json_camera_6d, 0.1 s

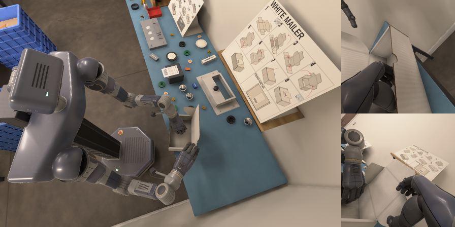R 90 194 822, 42 -21 88, 34 -87 -36, 65, tips 15 7 124, 21 87 125, 4 87 125, -13 88 122, -28 89 109. L 55 92 1046, 32 25 91, -29 -89 35, 31, tips 15 -24 124, 21 -70 125, 4 -70 125, -12 -71 122, -27 -73 109. Base. Camera 1824, -2 -38 -93
{"right": {"position": [0.090, 0.194, 0.822], "rotation": [-0.842, -0.452, 0.295, 0.339, -0.867, -0.365], "gripper": 0.065, "thumb": [0.015, 0.007, 0.124], "index": [0.021, 0.087, 0.125], "middle": [0.004, 0.087, 0.125], "ring": [-0.013, 0.088, 0.122], "little": [-0.028, 0.089, 0.109]}, "left": {"position": [0.055, 0.092, 1.046], "rotation": [-0.899, 0.379, 0.217, -0.293, -0.892, 0.346], "gripper": 0.031, "thumb": [0.015, -0.024, 0.124], "index": [0.021, -0.070, 0.125], "middle": [0.004, -0.070, 0.125], "ring": [-0.012, -0.071, 0.122], "little": [-0.027, -0.073, 0.109]}, "base": [0.000, 0.000, 0.000]}

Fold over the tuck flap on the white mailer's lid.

{"right": {"position": [0.104, 0.194, 0.813], "rotation": [-0.822, -0.540, 0.181, 0.413, -0.784, -0.463], "gripper": 0.074, "thumb": [0.015, 0.002, 0.124], "index": [0.021, 0.092, 0.125], "middle": [0.004, 0.092, 0.125], "ring": [-0.013, 0.092, 0.122], "little": [-0.028, 0.093, 0.108]}, "left": {"position": [0.053, 0.094, 1.057], "rotation": [-0.907, 0.366, 0.210, -0.290, -0.902, 0.320], "gripper": 0.031, "thumb": [0.015, -0.024, 0.124], "index": [0.023, -0.071, 0.126], "middle": [0.004, -0.070, 0.125], "ring": [-0.012, -0.071, 0.122], "little": [-0.027, -0.073, 0.109]}, "base": [0.000, 0.000, 0.000]}
